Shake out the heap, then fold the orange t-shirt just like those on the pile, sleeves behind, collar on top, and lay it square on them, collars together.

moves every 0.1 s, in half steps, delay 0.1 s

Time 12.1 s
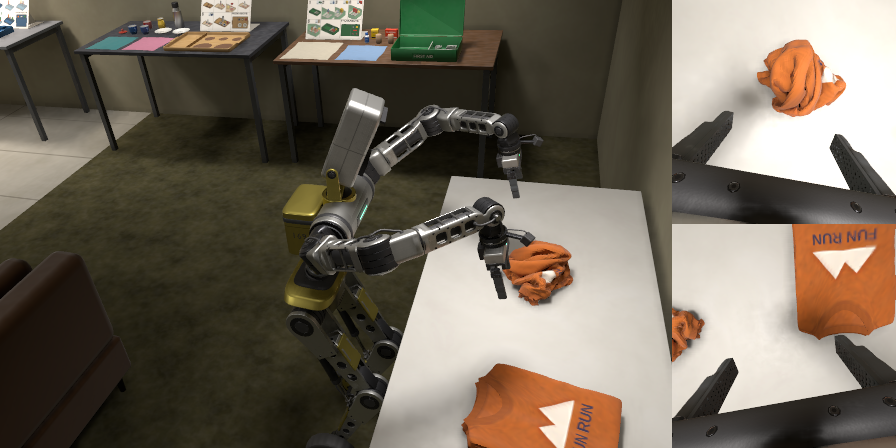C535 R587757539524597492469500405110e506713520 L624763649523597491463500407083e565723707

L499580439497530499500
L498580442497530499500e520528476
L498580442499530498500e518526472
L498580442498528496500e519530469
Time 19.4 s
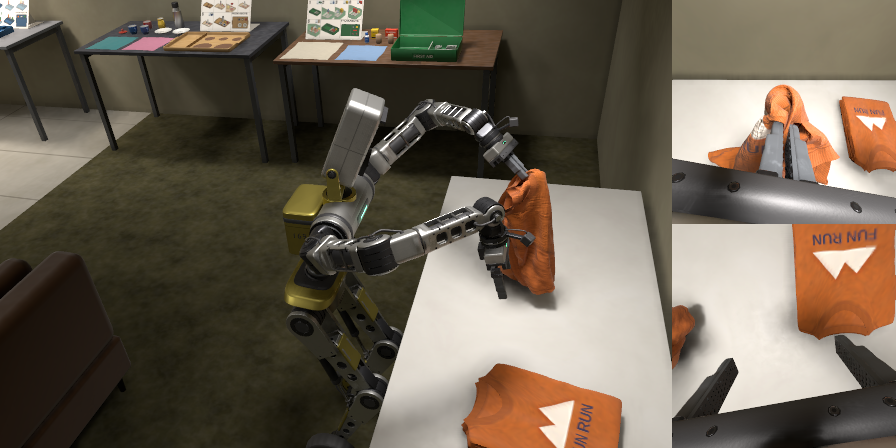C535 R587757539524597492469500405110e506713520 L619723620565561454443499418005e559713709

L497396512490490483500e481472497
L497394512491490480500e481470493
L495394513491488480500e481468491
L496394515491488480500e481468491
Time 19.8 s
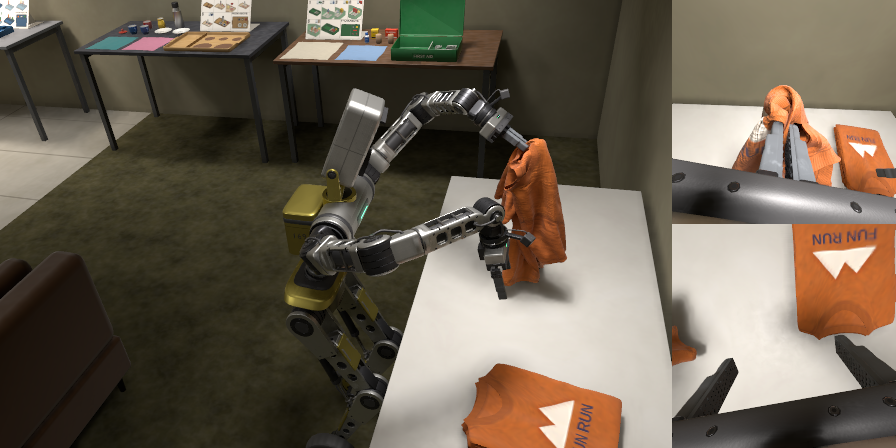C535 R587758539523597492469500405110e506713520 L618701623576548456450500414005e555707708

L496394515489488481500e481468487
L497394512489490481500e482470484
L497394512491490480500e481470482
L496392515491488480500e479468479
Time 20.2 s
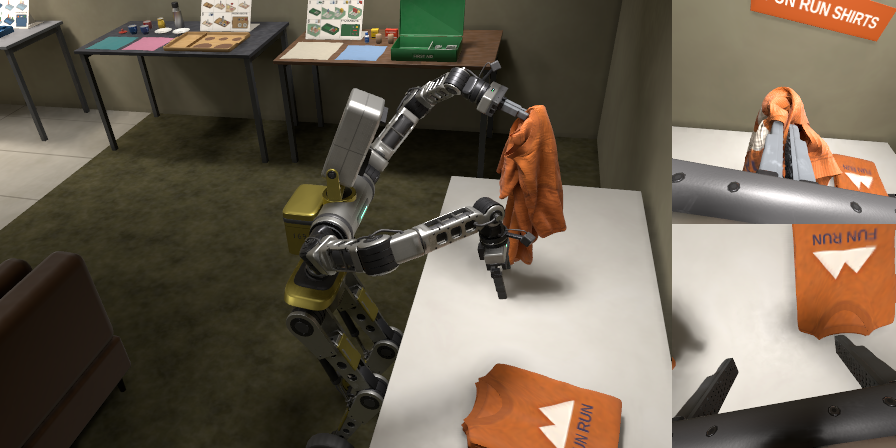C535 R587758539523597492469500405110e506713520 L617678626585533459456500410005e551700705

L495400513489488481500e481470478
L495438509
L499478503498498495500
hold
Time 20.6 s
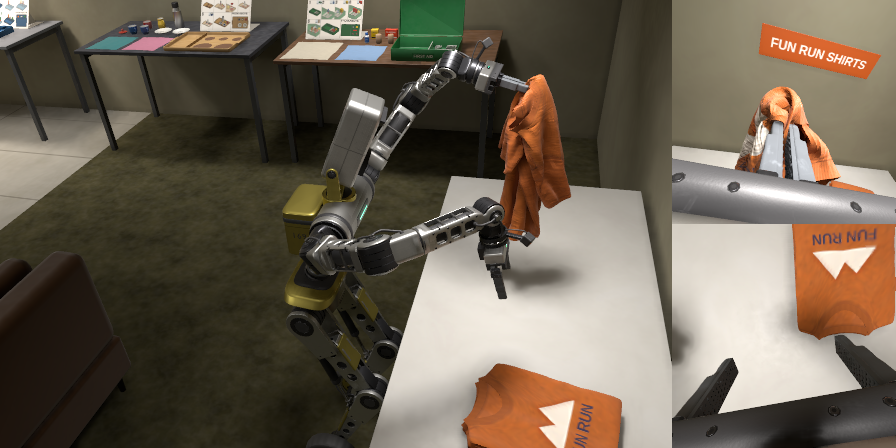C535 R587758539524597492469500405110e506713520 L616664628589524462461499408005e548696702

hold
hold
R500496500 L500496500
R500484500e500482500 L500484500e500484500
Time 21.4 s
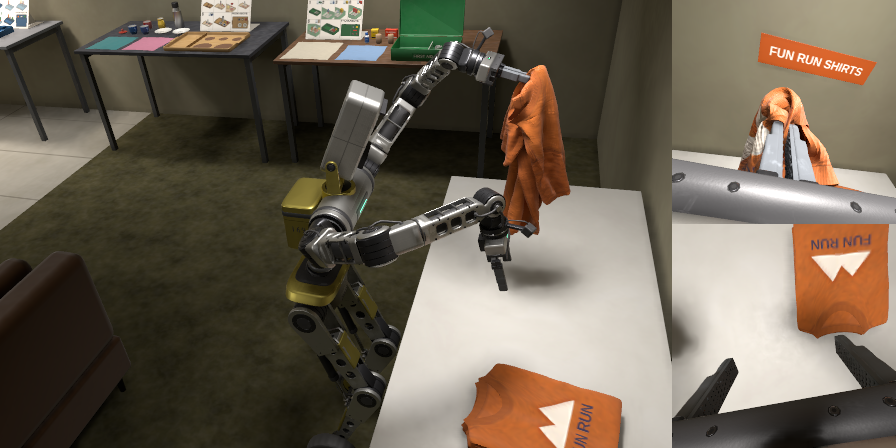C535 R587748539524597492469500405110e506704520 L617654628589524462461499408005e548687701

R500462500e500460500 L500460500e500460500
R500464500e502462499 L500462500e500460500
R500460500e500460500 L500460500e502460499
R500460500e500460500 L500458500e502460499
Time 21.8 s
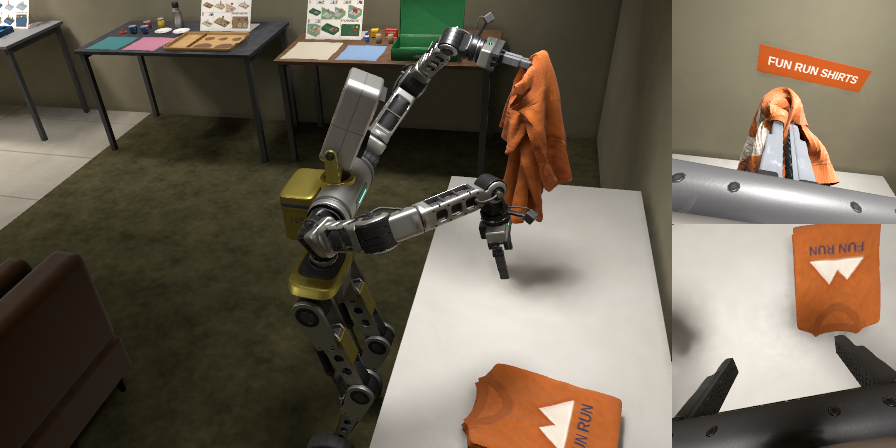C535 R587739539523597492469500405110e506695520 L617645628589524462461499408005e548679701

R500466500e499462498 L500464500e501460502
R500478500e501468497 L500478500e501468508
hold
hold
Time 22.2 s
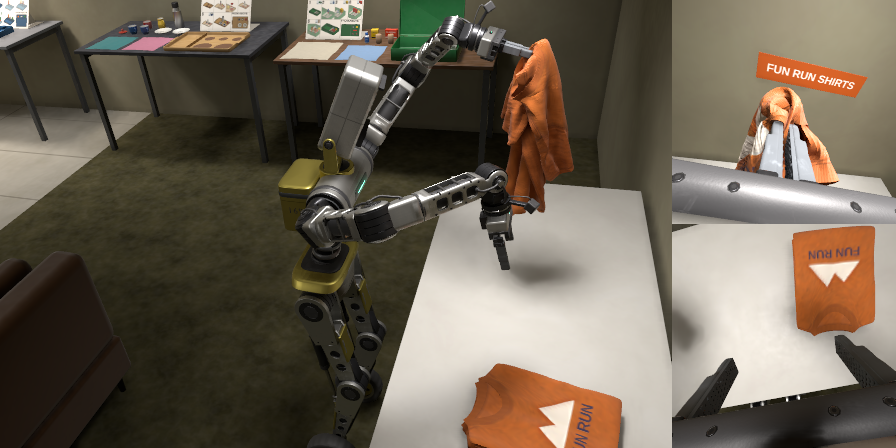C535 R587734539524597492469500405110e506689520 L617640628589524462461499408005e548672702

hold
hold
L498496501
hold
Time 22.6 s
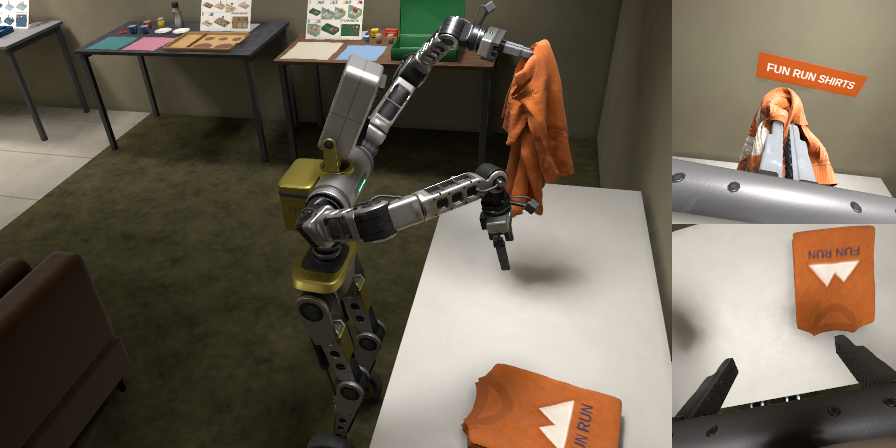C535 R587734539523597492469500405110e506689520 L617640628589524462461499408005e548673702

hold
L500568500
L500638500e516552565
L503670503e517562567
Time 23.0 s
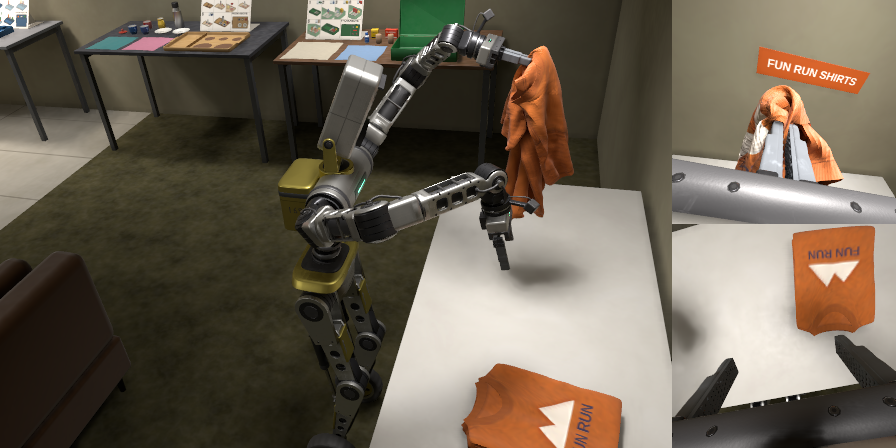C535 R587734538524597492469500405110e506689520 L617655628590523462461499408005e550678709

L501650502e515554548
L497590497
L497512497
L500420500
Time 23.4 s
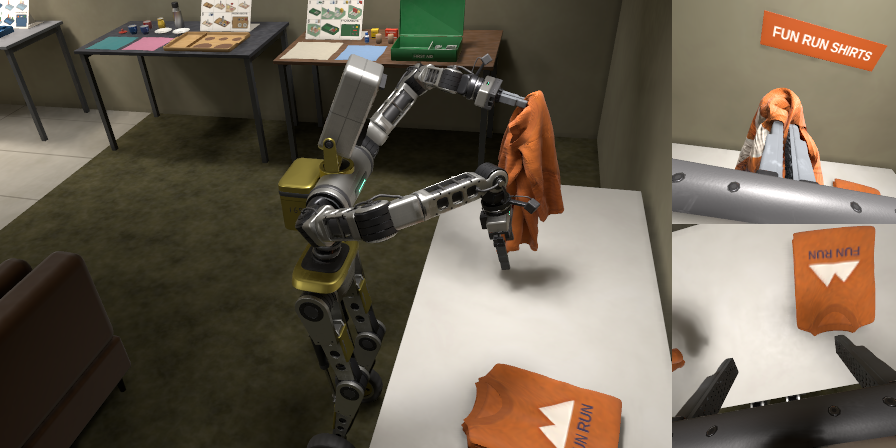C535 R587734539523597492469500405110e506689520 L617674628589524462461499408005e552686716

L500356500e483444453
L497330499e477432436
L496380500
L498512501
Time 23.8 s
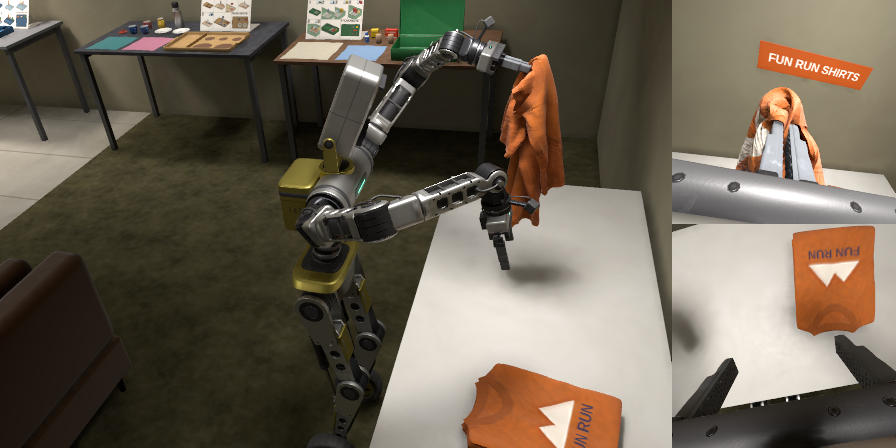C535 R587734538524597492469500405110e506689520 L616645628589524461460499408005e549674705

L505626502e515548552
L506672504e517562562
L500634500e513548543
L497564499
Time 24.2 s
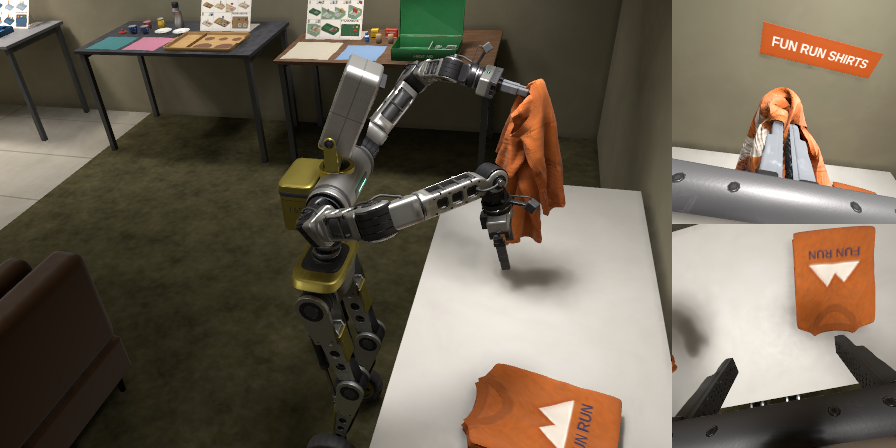C535 R587734539523597492469500405110e506689520 L617673628589523462461499408005e552685715

L497474499
L500392500
L500342500e482438445
L497332499e478432431
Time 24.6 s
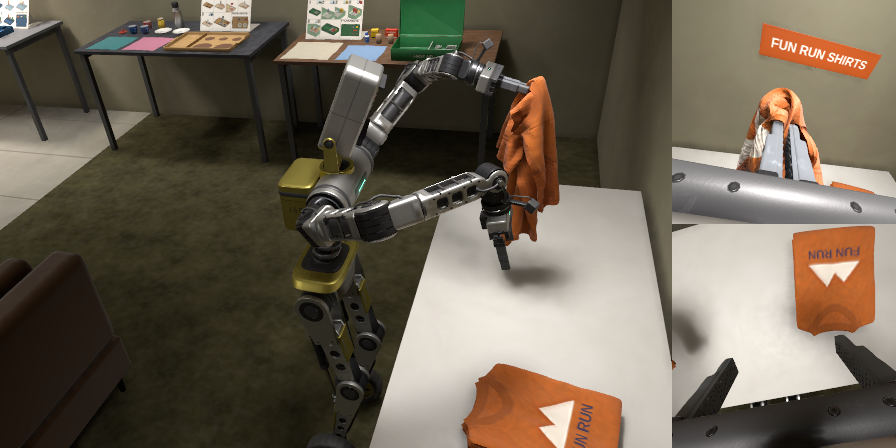C535 R587734539523597492469500405110e506689520 L617656628589524462461499408005e550679709

L496428500e489472470
L501568502499498498500e508526532
L509654505e518560564
L504666505e517562558
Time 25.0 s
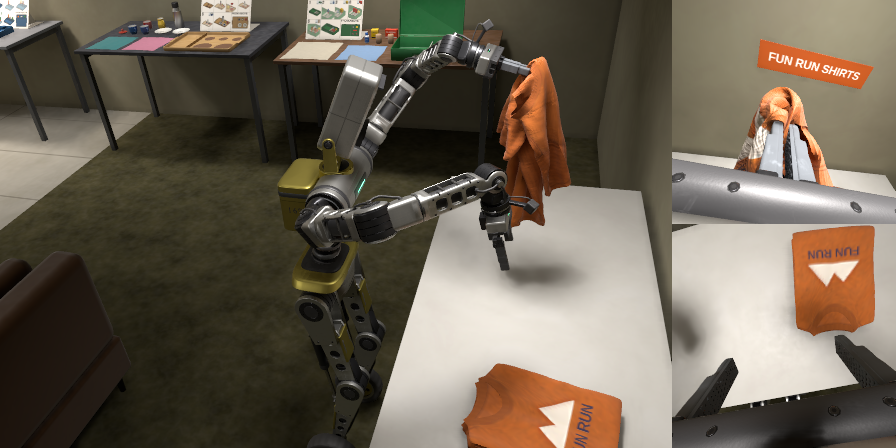C535 R587734539523597492469500405110e506689520 L617661628590523462461499408005e551680711

L497608499
L497532497
L500440500
L501366502e486450458
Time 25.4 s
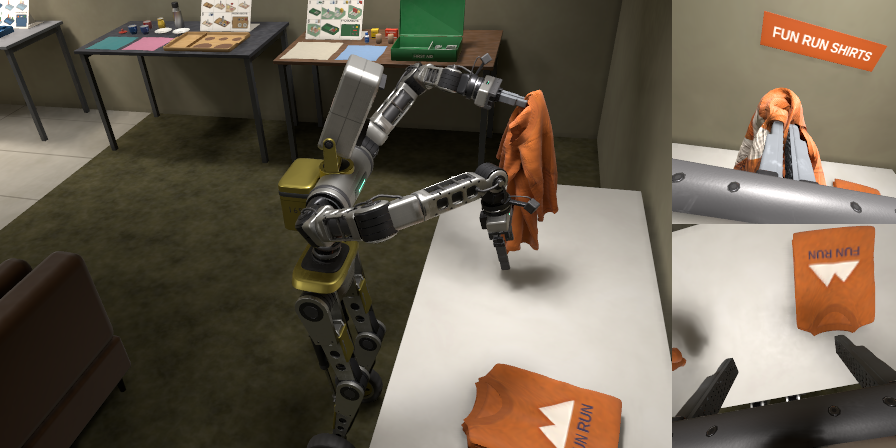C535 R587734539523597492469500405110e506689520 L617670628590524462461499408005e552684714

L497330499e479434439
L495360498e482444440
L498486501e498494495
L504608505e512542550
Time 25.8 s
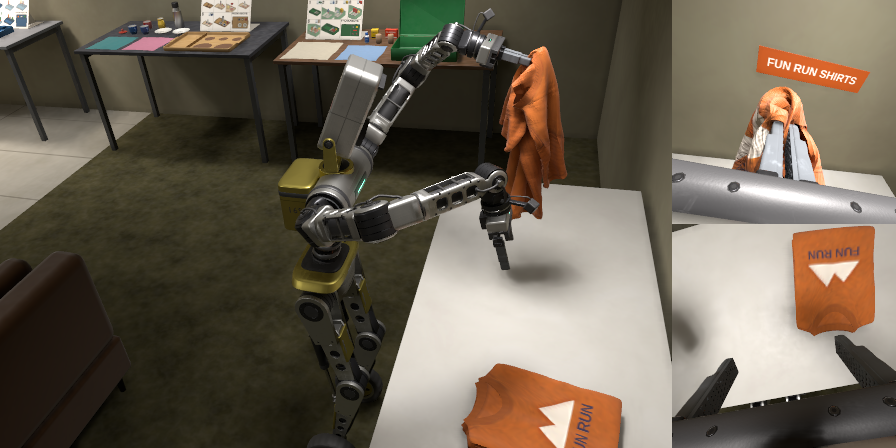C535 R586734538524597492469500405110e506689520 L616647628589524462461500408005e549675706

L507668506e518564564
L503648501e515554548
L497580497
hold
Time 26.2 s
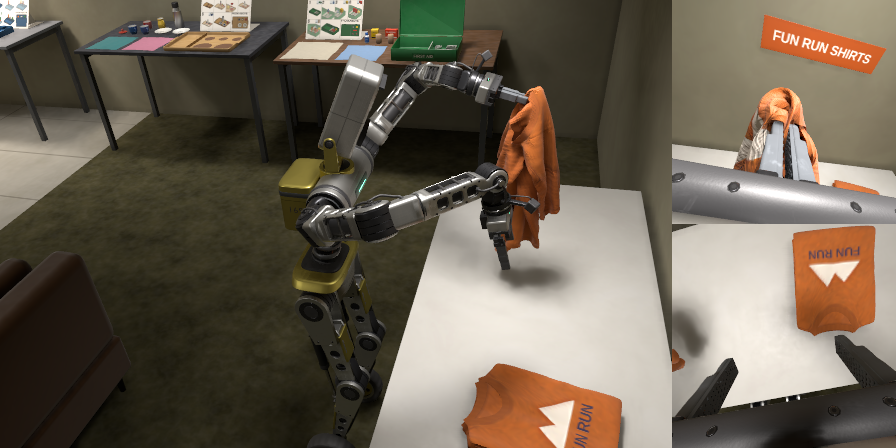C535 R587734539523597492469500405110e506689520 L617675628590523462461499408005e552685716

hold
hold
hold
L500500500
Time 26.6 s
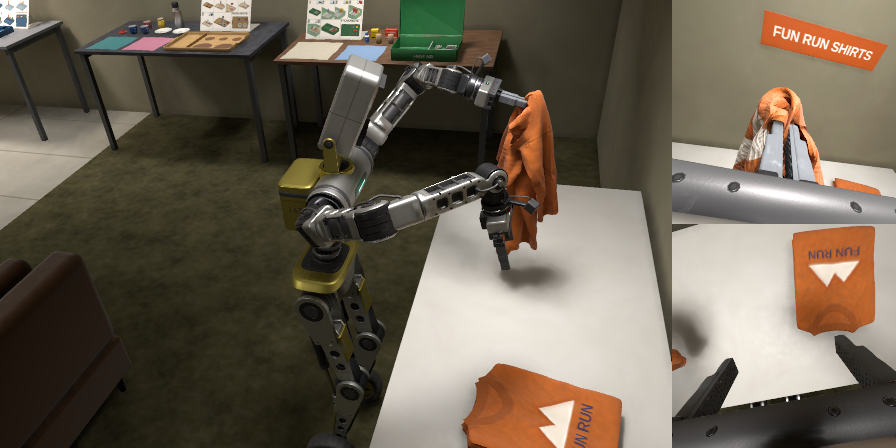C535 R587734539523597492469500405110e506689520 L617675628589524462461499408005e552685716

hold
hold
hold
hold
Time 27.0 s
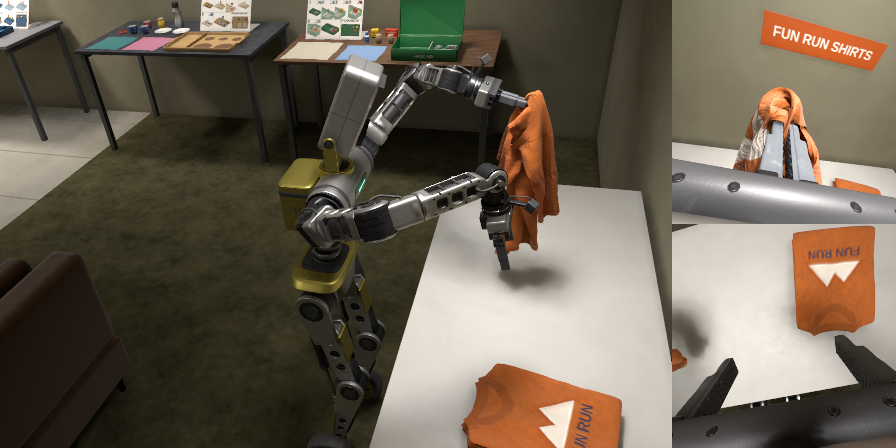C535 R587734539523597492469500405110e506689520 L617675628589524462461499408005e552685716

hold
hold
hold
hold
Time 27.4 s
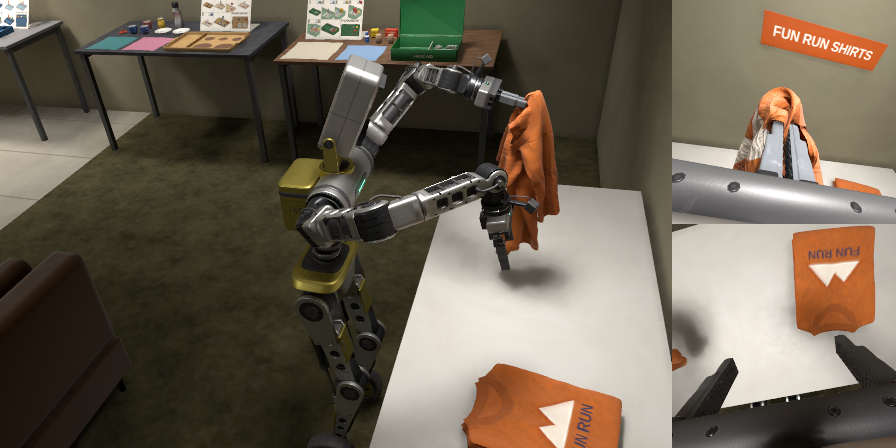C535 R587734539524597492469500405110e506689520 L617675628589524462461499408005e552685716

hold
hold
hold
hold
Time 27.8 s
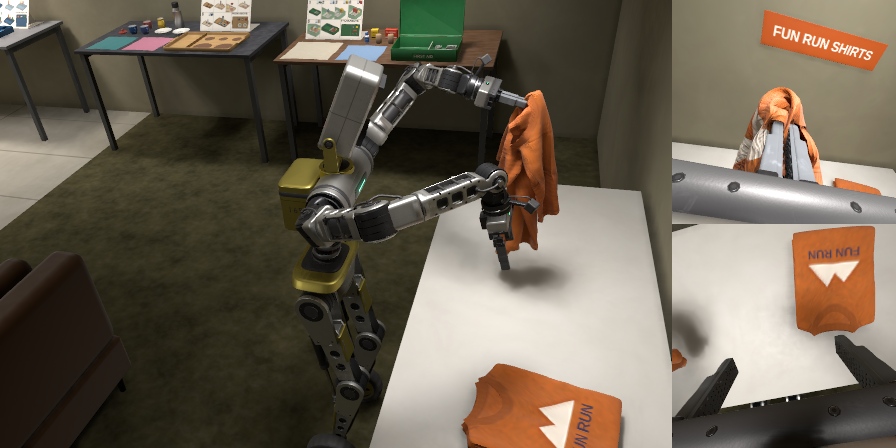C535 R587734539524597492469500405110e506689520 L617675628589524462461499408005e552685716

hold
R490494511502488490500 L500506500
R480490524503476483500 L500514500
R474486529504472479500 L500516500
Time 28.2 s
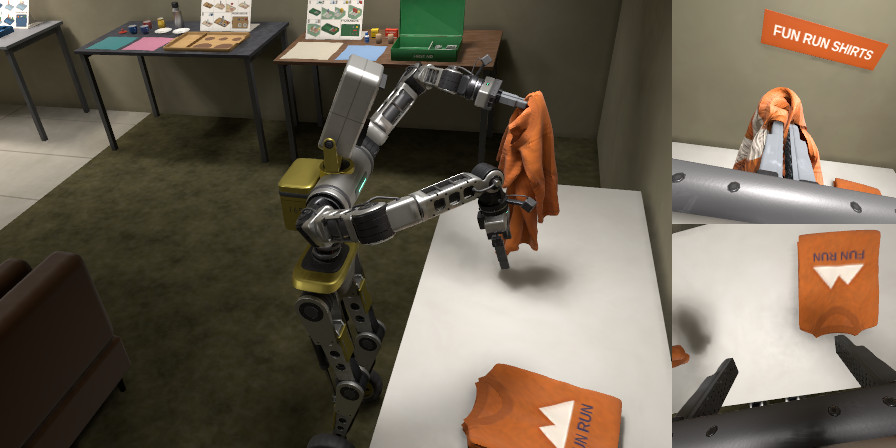C535 R585733541530595496478503403110e502690517 L617677628589524462461499408005e552686716

R475484531504472479500 L500516500
R475486531504472479500 L500516500
R474486529504472479500 L500516500
R474486529504472480500 L500516500
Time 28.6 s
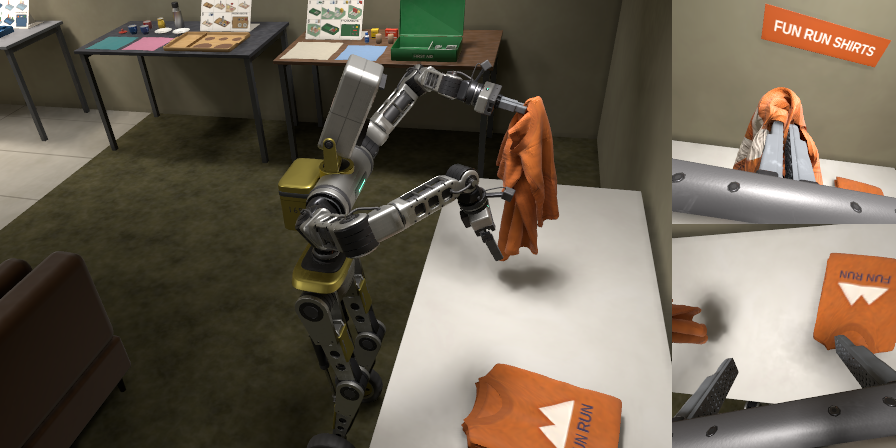C535 R579730548545589506499507400110e492693510 L617680628589524462461499408005e553688717

R475486531504472480500 L500518500
R473486532506472480500 L500518500
R472486530505472478500e459518481 L500516500
R472486530504472479500 L498514501
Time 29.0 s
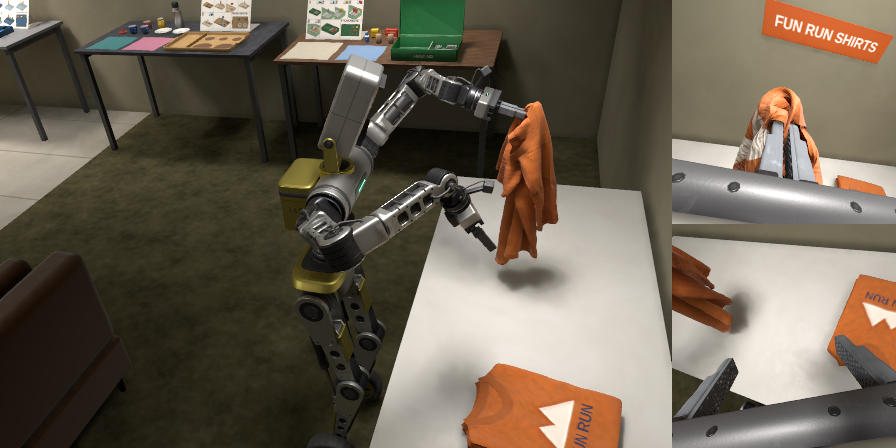C535 R573727554556581519521509403110e483697505 L617684628589524462461499408005e553689717

R472486530504472480500 L498516501
R473486532504472480500 L500518500
R472486530504474480500 L502518499
R470486531504474479500 L500516500
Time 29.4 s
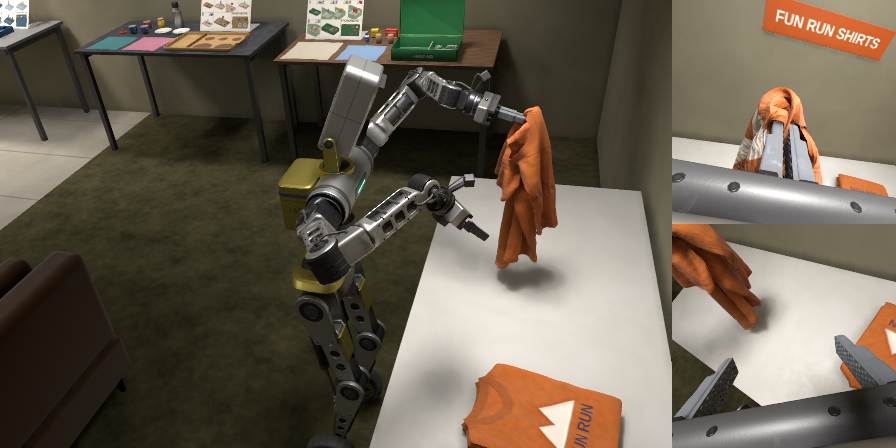C535 R567723561562571534542506409110e476702502 L617688628589524462461499408005e554691718

R470486531504472479500 L498516501
R470486531504472480500 L500516500
R474484529504474480500 L501516502
R484490518503484488500 L500510500
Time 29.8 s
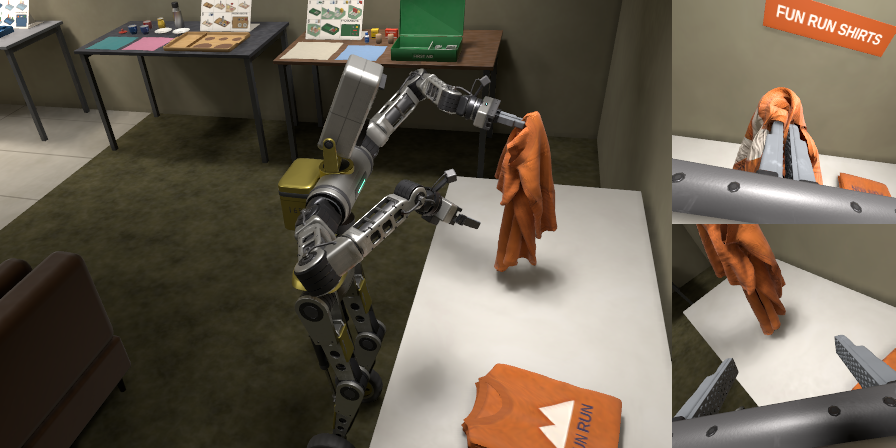C535 R561720568564559548560500420110e470708500 L617692628589524462461499408005e554692719

hold
R498500501 L500498500
hold
hold
hold
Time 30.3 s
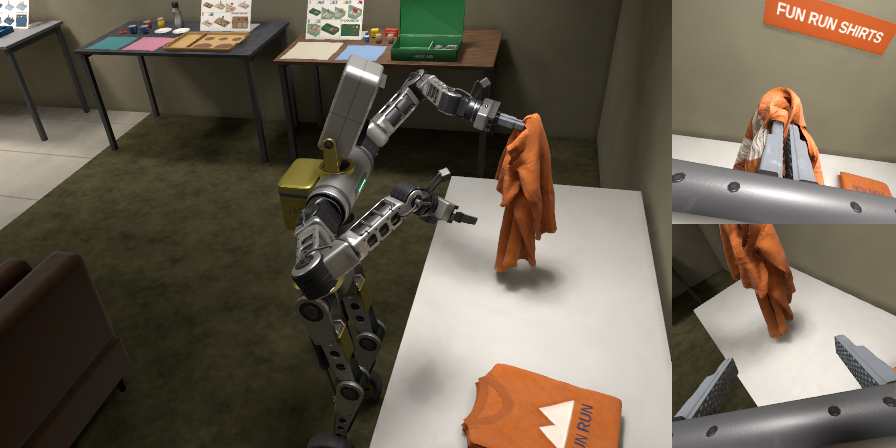C535 R560720569564558550562500421110e469709500 L617692628589524462461499408005e554692719

hold
L498498501
Le494492501
hold
hold
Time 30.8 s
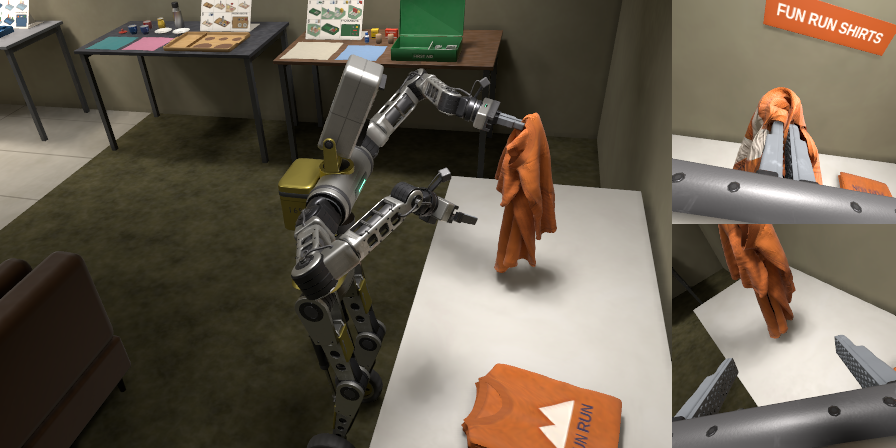C535 R560720569564558550562500421110e469709500 L616692628589524462461499408005e553692719

hold
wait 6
R534512517505496496460
R568522533510492489460
R582528540512490488466e563494509
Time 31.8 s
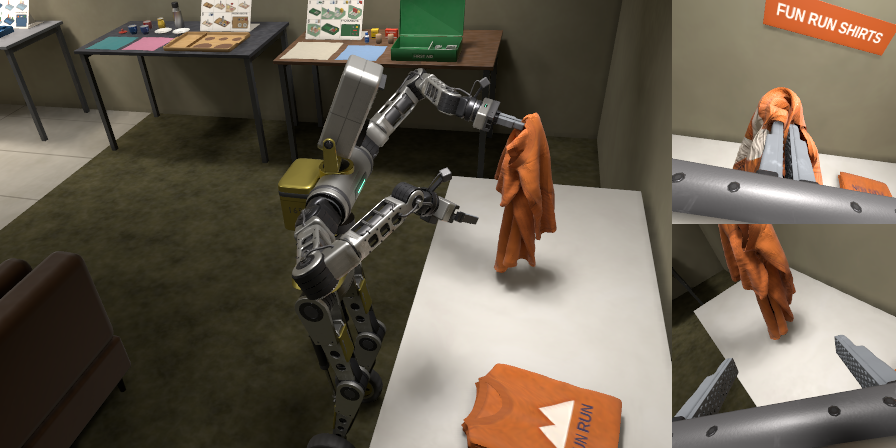C535 R565721571564555553563500423086e475708500 L616692628589524462461499408005e554691719

R579526539512490488500
R577524540513492485500
R577524540513492485500
R579524539514492487500
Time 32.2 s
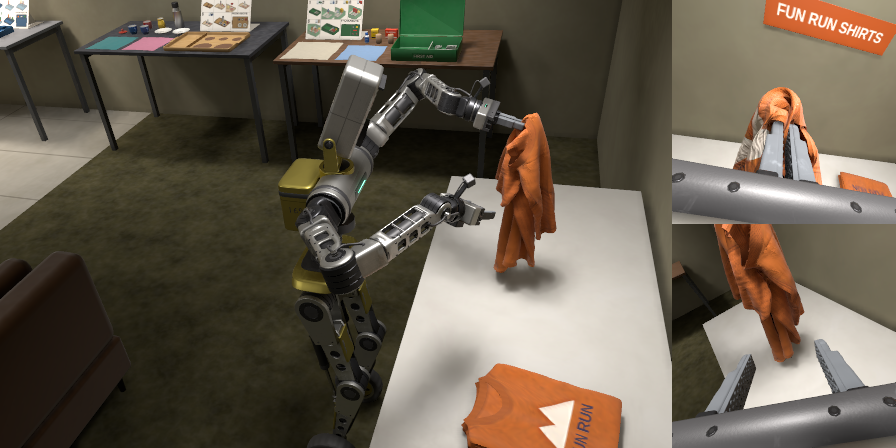C535 R582727580565544562569501427068e490710503 L616692628589524462461499408005e554692719

R579524539514492487500
R579524539511492486500
R579524539511492486500
R579526539513492485500
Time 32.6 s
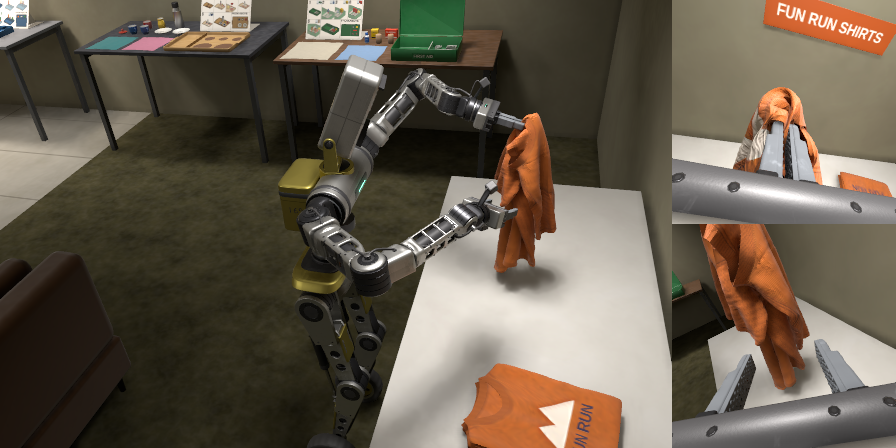C535 R599732588564532570574501432068e507721509 L616692628589524462461499408005e554692719

R573524535512492488500e562572544
R545516521507496492500e538540531
R515504509
L498498501
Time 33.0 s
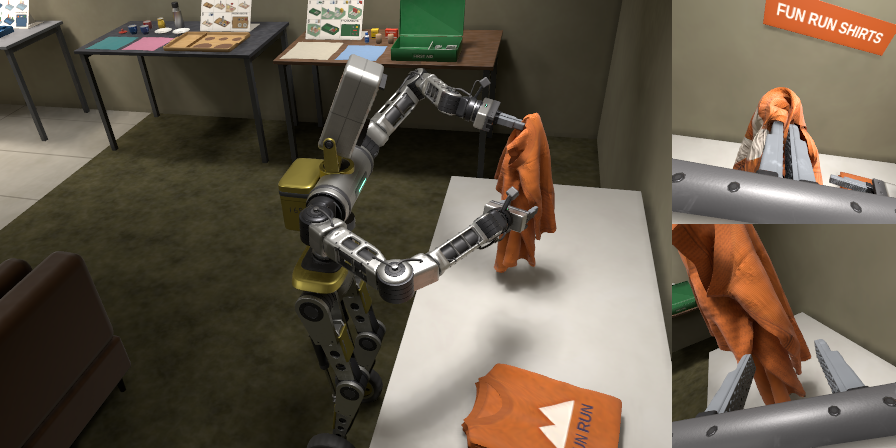C535 R611737595563522575577500436068e515730516 L617692628589524462461499408005e554691719

R499498498
hold
hold
hold
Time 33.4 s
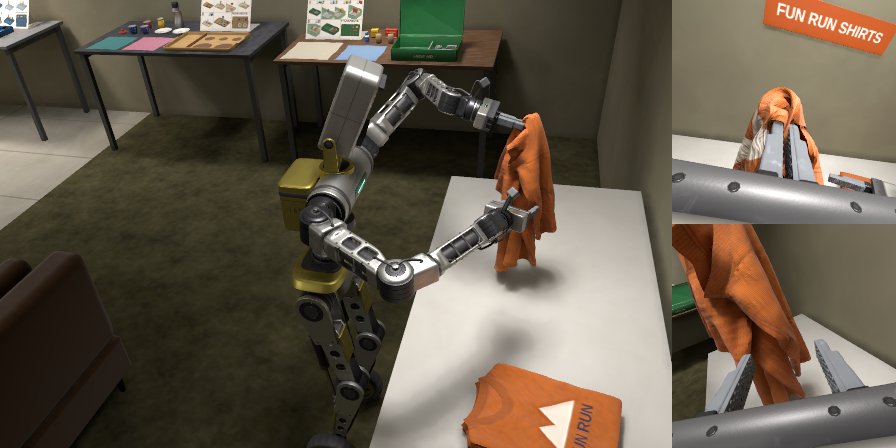C535 R611736595563522574576500435068e515730516 L616692628589524462461499408005e554691719

hold
hold
hold
hold
